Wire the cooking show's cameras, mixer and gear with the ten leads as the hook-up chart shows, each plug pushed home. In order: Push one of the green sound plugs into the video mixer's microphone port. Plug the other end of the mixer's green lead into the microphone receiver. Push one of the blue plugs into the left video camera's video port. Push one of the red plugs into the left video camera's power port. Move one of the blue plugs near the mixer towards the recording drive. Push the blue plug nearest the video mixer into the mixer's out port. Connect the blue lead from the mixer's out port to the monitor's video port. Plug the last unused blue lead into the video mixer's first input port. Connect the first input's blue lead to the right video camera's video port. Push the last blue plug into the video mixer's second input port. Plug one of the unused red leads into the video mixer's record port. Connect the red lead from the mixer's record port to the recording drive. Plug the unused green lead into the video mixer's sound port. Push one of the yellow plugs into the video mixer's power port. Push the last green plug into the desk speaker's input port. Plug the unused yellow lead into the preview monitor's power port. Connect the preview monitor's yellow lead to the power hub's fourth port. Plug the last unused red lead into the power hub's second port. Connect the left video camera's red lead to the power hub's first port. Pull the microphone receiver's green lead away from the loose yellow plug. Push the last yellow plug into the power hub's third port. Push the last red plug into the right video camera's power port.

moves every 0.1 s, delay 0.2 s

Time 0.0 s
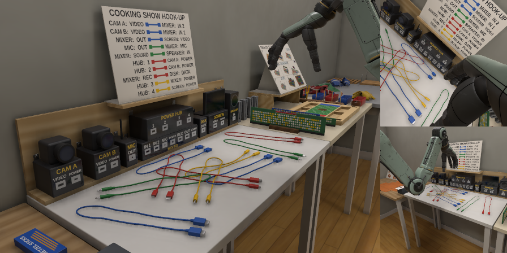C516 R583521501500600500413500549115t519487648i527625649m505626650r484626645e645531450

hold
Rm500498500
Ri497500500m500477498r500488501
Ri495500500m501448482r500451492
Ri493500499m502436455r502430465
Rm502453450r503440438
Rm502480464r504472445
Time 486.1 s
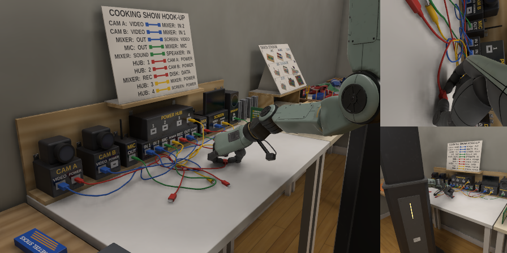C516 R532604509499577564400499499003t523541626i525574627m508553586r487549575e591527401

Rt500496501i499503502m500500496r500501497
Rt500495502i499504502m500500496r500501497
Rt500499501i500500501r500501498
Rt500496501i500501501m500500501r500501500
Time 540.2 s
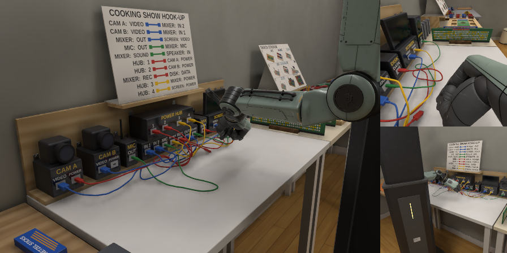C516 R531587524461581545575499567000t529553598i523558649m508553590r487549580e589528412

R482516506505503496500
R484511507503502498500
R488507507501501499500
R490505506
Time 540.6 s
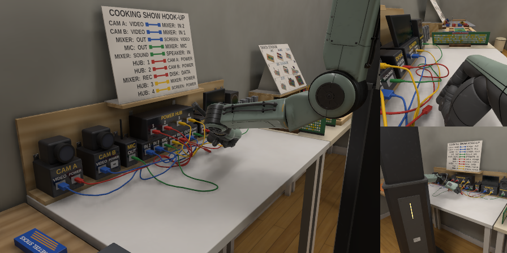C516 R524595527470578554578488562000t527553596i523558649m508553590r487549580e581528420

R492504504500500500500
R495505502
R497505501
R498504500
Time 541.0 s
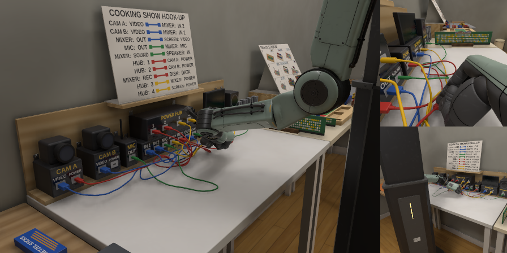C516 R519597530471578556578486561000t527553596i523558649m508553590r487549580e575527425

R499504499
R500504499
R500504500
R500504500
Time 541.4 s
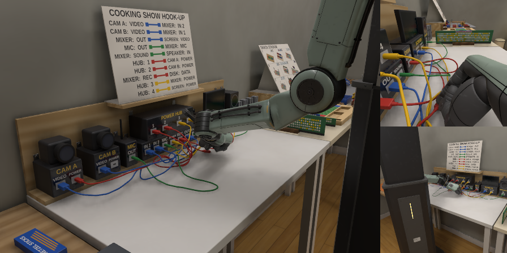C516 R518599530471578556578486561000t527553596i523557649m508553590r487549580e573527426

hold
Ri499502501
hold
hold
hold
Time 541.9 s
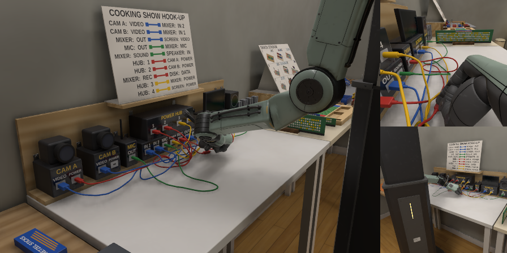C516 R518600530471578556578486561000t527553596i523557649m508553590r487549580e573527426

Ri499503501
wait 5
Ri499503501
hold
hold
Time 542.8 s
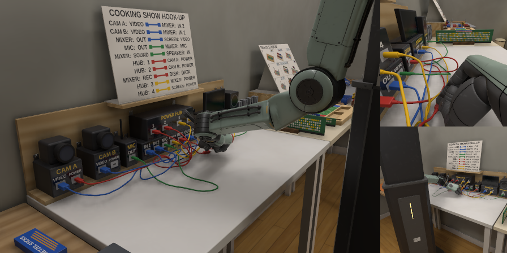C516 R518600530471578556578486561000t527553596i523557649m508553590r487549580e573527426

hold
hold
Ri499504501
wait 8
Ri499505501
hold
hold
R500502500501500496500
R500503500502499492500i499506502
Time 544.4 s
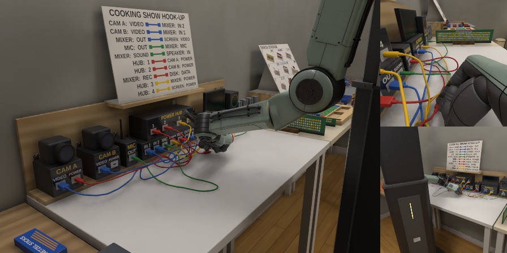C516 R518600530471578556578486561000t527553596i523557649m508553590r487549580e573527427

R499503500504498489500
R499504499505498486500i499505502
R499504500505499485500
R500504501505499486500i499503501
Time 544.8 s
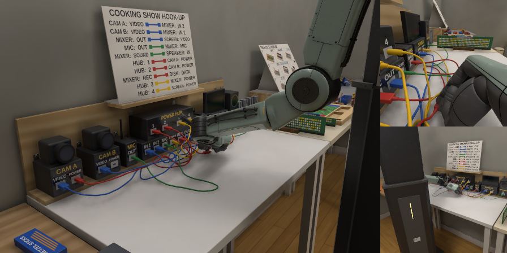C516 R518600530478578558575476561000t527553596i523559649m508553590r487549580e570526428

R504504502504499491500i499505501
R508503502502500496500
R511502503i500499500
R513502503499501499500
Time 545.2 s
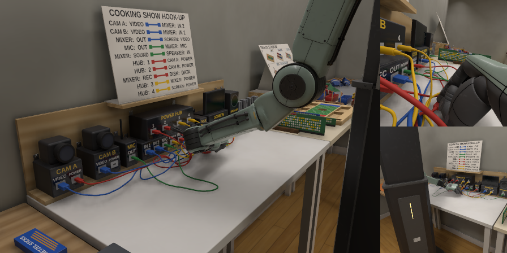C516 R519600530491576564568457560000t527553596i522562650m508553590r487549580e564525431

R514502501499503499500i500501500
R515502500499504499500
R515501500499505499500
R514500499500506500500i500497499
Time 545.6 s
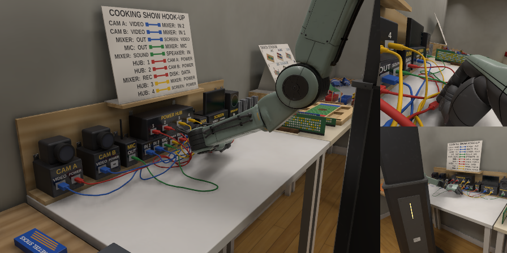C516 R524601531494576564568456558000t527553596i523560650m508553590r487549580e566525431

R512499499500505500500i500498500
R508500499500503499500i500498500
R504500500500502499500i500499500
hold
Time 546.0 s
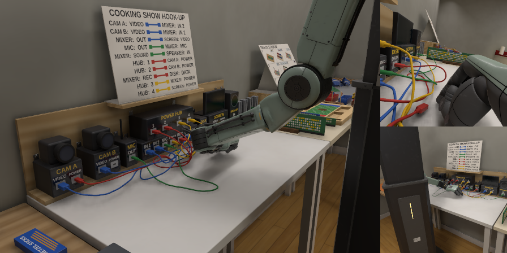C516 R530601531499577564572456554000t527553596i523558649m508553590r487549580e568526430

hold
hold
R495498499499498502500
R489496499499496504500
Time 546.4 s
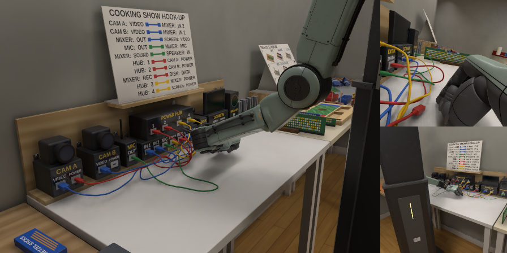C516 R531601531501577564573456552000t527553596i523558649m508553590r487549580e567526431

R486495499499495505500
R484495500498495505500
R485497503499496503500
R487499505
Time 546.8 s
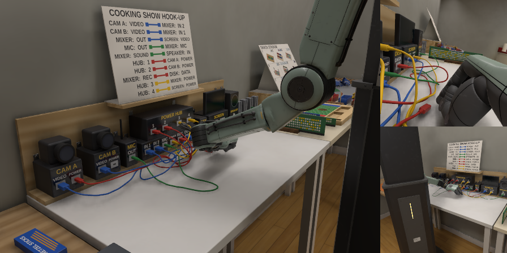C516 R527600530494578563572460557000t527553596i523558649m508553590r487549580e569526429

R488500506500500501500
R488500506
R490502505
R493504503
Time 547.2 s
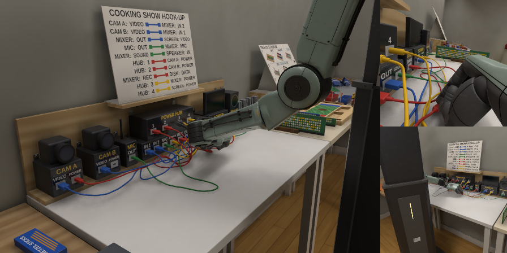C516 R520599532489578562572463559000t527553596i523558649m508553590r487549580e567525431

R496506501
R498507498
R502505495499501499500
R506502492499502499500
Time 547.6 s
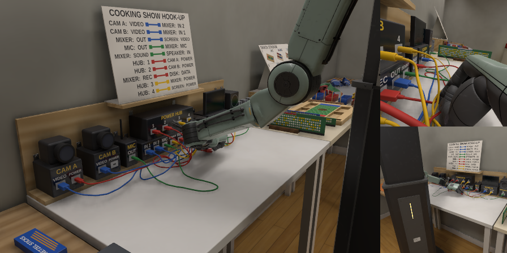C516 R517601534489578562572463559000t527553596i523558649m508553590r487549580e562524434

R508501489499503500500
R507500488
R506500489500501499500
R506500488
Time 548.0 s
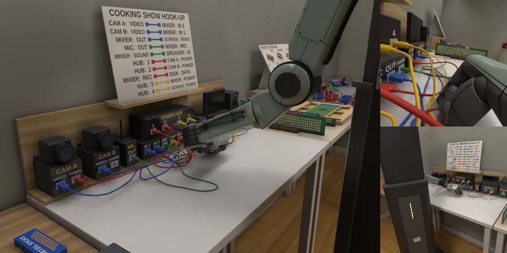C516 R519602530491579561573463557000t527553596i523558649m508553590r487549580e563524432

R504501487
R503500487
R502500487
R501500487
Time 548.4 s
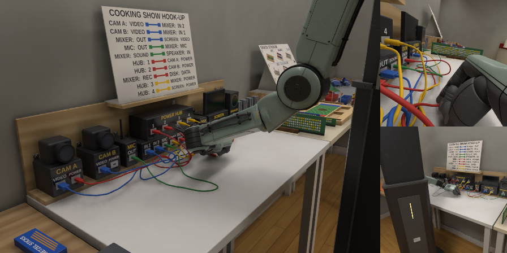C516 R521602525493579561573463557000t527553596i523558649m508553590r487549580e567526429

R500500489
R499500492
R499500496
R500500499
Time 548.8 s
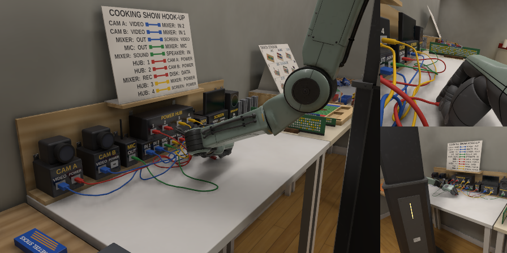C516 R522602519493579561573463557000t527553596i523558649m508553590r487549580e569527426

hold
hold
R500500498
R499499496
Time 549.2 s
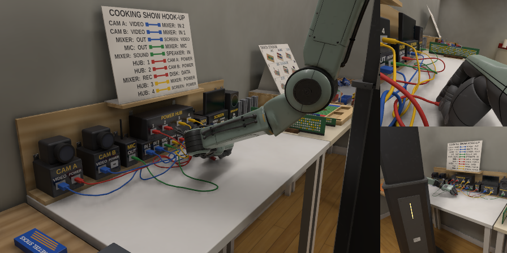C516 R522602518493579561573463557000t527553596i523558649m508553590r487549580e570527425

R499495496499499501500
R501490497498498502500
R505486499496496503500
R509484499493494505500
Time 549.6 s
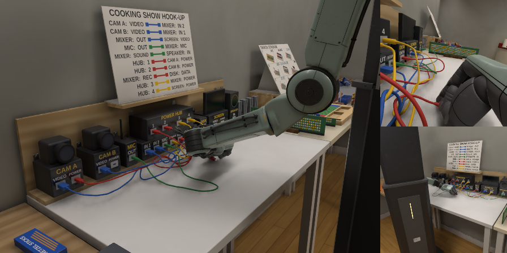C516 R521601517492579561573463557000t527553596i523558649m508553590r487549580e571527424

R513484498490492506500
R516486497488490505500
R517486496487489505500
R517485495486489505500
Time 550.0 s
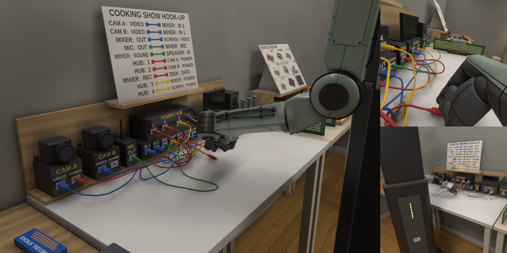C516 R525595516481584550570475567000t527553596i523558649m508553590r487549580e583528417

R514487496488490504500
R511490498491492503500
R507494499494495501500
hold
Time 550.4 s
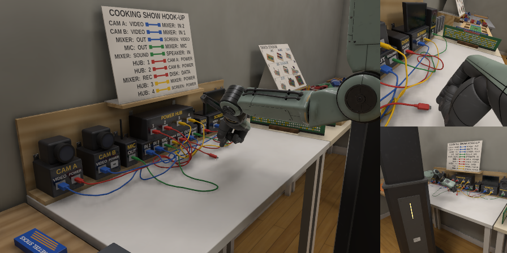C516 R531589513468591528559496581000t527553596i523558649m508553590r487549580e593528408

hold
hold
hold
hold
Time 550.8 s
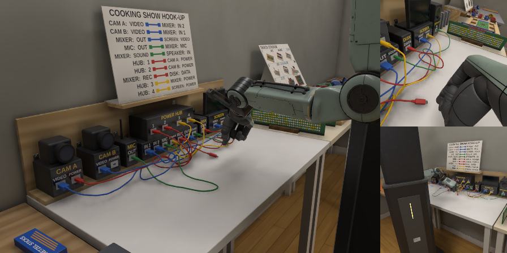C516 R533587512466592522555501584000t527553596i523558649m508553590r487549580e593528407

hold
hold
Rt500500501i500501500
Rt499500514i498515504
